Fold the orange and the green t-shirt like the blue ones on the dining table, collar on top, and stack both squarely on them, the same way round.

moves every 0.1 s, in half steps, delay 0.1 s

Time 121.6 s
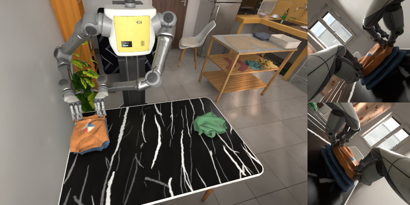C542 R395663392516578440563445445000t517541634i526556636m506558638r489552631e334621511 L425663401517579441502560580000t517460634i526446636m507445637r489448632e504630453

Rt498491500i501509498m500514499r500521502 Lt499508500i499485500m500488498r500482500
Rt498488501i504514500m499512500r500514500 Lt498511501i498483500m500486499r500488499
Rt498487501i503512498m499509499 Lt498513501i498487499m500489500r500494499
Rt499495501i501505500m500502499r500501499 Lt499505500i499496499m500496500r500498500
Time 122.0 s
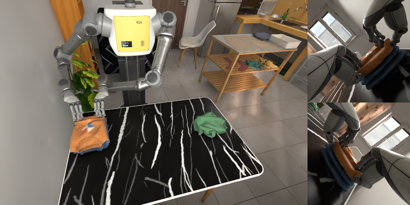C542 R395663392516578440563445445022t516532634i524570636m507570636r489570632e333621511 L425663401517579441502560580021t516468634i525430636m507430635r489430631e504630453

Rt500499500i500499500 Li500501500
Rt500502500m500499500 Lt500499500
Lm500501500
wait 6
R503498503 L503498503
R505498504500498503500
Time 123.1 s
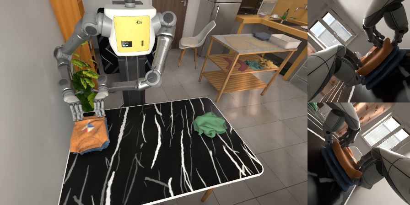C542 R395663392516578440563445445024t515531634i525571636m506571635r489571631e333621511 L425663401517579441502560580024t515470634i525429635m507429635r489429631e504630453

L503498503
hold
hold
R495496516 L499494514e500512513
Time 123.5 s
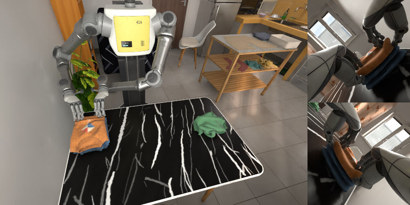C542 R395663393516579441564446445024t515531634i525571636m506571635r489571631e333620510 L425663401517579441502560580024t515470634i525429635m507429635r489429631e505630453

R487492528 L496488527500502503500e498522524
R489486532502500501500 L496480530e498516519
R493478528504500501500 L497476526504500501500
R496472517509500502500 L498472519509500502500
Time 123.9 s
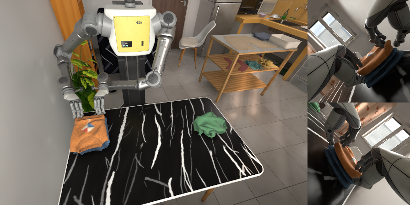C542 R393662397516579441564446445024t515531634i525571636m506571635r489571631e332618515 L424661405515579441502560580024t515470634i525429635m507429635r489429631e505633456

R500468513510500503500 L500468513510500503500
R504464511512500505500 L502466510510500503500
R504464514513500503500 L504464511510500503500e499486486
R505466512512500502500 L510468510510500503500e504484483
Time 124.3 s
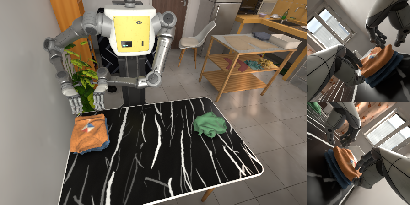C542 R393656400514584447565452441024t515531634i525571636m506571635r489571631e322603509 L424655409514584447501553585024t515470634i525429635m507429635r489429631e505633456

R508470509510500500500 L515472507510500503500
R512474505510502500500 L523476503509502502500
R516478503508504499500 L531480500509504502500e532488480
R519480502507504498500 L535484498506504502500e539476465
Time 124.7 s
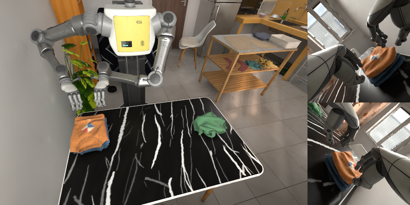C542 R394650402513588454565458437024t515531634i525571636m506571635r489571631e315588501 L427649410511588454500547588024t515470634i525429635m507429635r489429631e508631454

R519480502508502499500 L534484499506504502500e539470462
R517480501508502499500 L533484498507504504500e539468465
R516480503508504499500 L534482497507504504500e539468468
R516480503508504499500 L535482498506504502500e539478478
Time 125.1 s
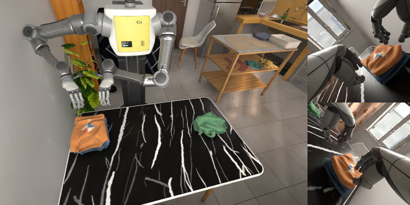C542 R397646402513590459563461433024t515531634i525571636m506571635r489571631e313580492 L433646409508590457502543590024t515470634i525429635m507429635r489429631e517625446

R517480504507502498500 L534482499506504502500e537490489
R517480504507504498500 L533484498507504504500e537496496
R517480504508504499500 L533484498507504504500e535496498
R517480501508502499500 L534484499507504504500e538494498
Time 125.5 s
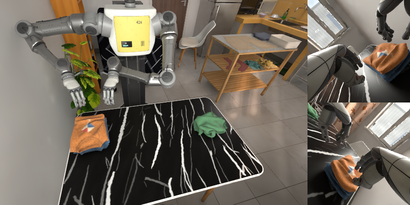C542 R401642403513593465560464429024t515531634i525571636m506571635r489571631e312574485 L441643409504593462505537593024t515470634i525429635m507429635r489429631e526622443

R517480501508502499500 L535484498506504502500
R519480502510504498500 L535484498506504502500
R516482503508504499500 L534482499507504504500
R516480503507504498500 L533484498507504504500
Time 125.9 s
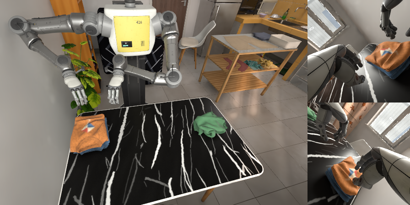C542 R404638403514595471558469425024t515531634i525571636m506571635r489571631e313567478 L448640408501594467507533594024t515470634i525429635m507429635r489429631e535621443

R516480503507504498500 L533484498506504502500
R516480503508504499500e504470470 L534484499506504502500
R516482503508502499500e506470471 L533484498506504502500
R510488503 L521490499504502501500
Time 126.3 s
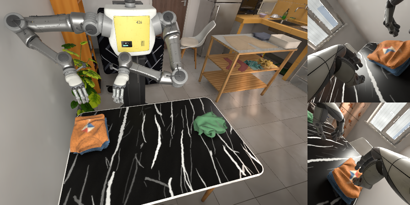C542 R408635403514596477555473421024t515531634i525571636m506571635r489571631e314561472 L455637408498596472509528596024t515470634i525429635m507429635r489429631e543620444

hold
R500496503500500500500
R500498503
hold
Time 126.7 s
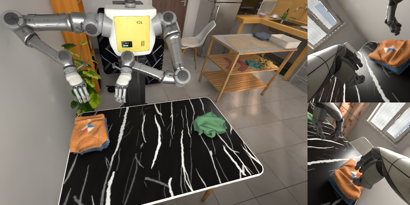C542 R409633404514597479555475420024t515531634i525571636m506571635r489571631e314559471 L457635407497597474510526596024t515470634i525429635m507429635r489429631e546619444

hold
hold
Re499490494
Re505476484
Re509466476 L502498501
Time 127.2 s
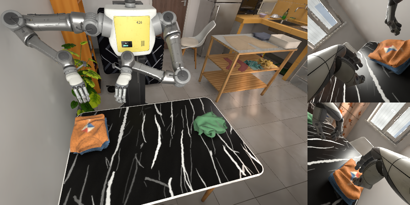C542 R409633404514597479555474421024t515531634i525571636m506571635r489571631e314559470 L457635407497597474510526596024t515470634i525429635m507429635r489429631e546619444

Re508466478
Re509470479
Re508472481
Re508478484
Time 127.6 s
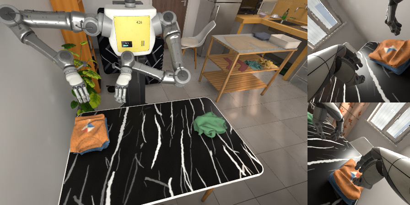C542 R409633404514597479555474421024t515531634i525571636m506571635r489571631e316552466 L457635407497597474510526596024t515470634i525429635m507429635r489429631e546619444

Re507480485
Re507480485
hold
Re506490489
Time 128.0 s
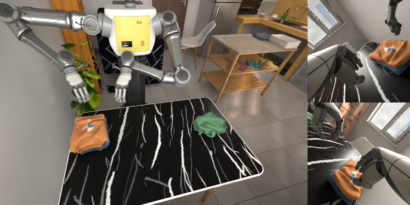C542 R409633404514597479555474420024t515531634i525571636m506571635r489571631e318547462 L457635407497597474510526596024t515470634i525429635m507429635r489429631e546619444

Re505484488
hold
Re506490489
hold
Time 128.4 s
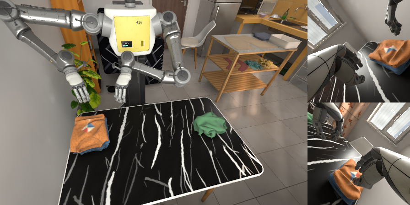C542 R409633404514597479555474421024t515531634i525571636m506571635r489571631e319544460 L457635407497597474510526596024t515470634i525429635m507429635r489429631e546619444

Re506488489
hold
Re506490489
hold
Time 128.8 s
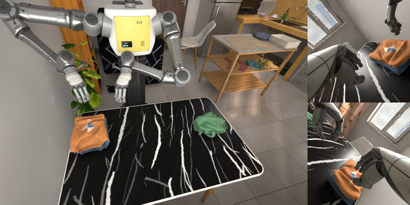C542 R409633403514597478555474421024t515531634i525571636m506571635r489571631e320542459 L457636407497597474510526596024t515470634i525429635m507429635r489429631e546619444

R504496501e505488488 L506498502
R520496501e512500473 L536494504503502500500
R539490496502498501500 L570490503506506499500e577482514
R550490499 L590488504506508499500e598476523
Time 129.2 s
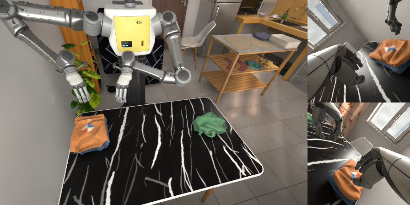C542 R410633403515597479555474421024t515531634i525571636m506571635r489571631e321541455 L460635407497597475511525596024t515470634i525429635m507429635r489429631e549619445

R552488499502498501500e528498440 L593486504504508498500e598474531
R550490499502498501500e545474423 L590488504504508498500e597470536
R547488497502496501500e557460418 L588488503506508499500e598466541
R547490497503498503500e563458420 L590488504506508499500e594462549
